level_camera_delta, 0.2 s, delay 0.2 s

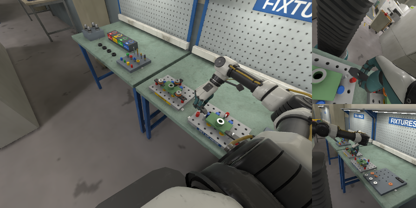R 244 557 451, -1 100 1, -87 0 -49, 21, tips 15 30 124, 24 66 125, 6 66 125, -10 42 56, -22 42 51. Base. Head -30 50. Camera 1535, 0 77 64, 100 0 0

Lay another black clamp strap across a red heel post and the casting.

R517512483499471500485t501519494i499491498m500490497r500499500l501499500 B500500500
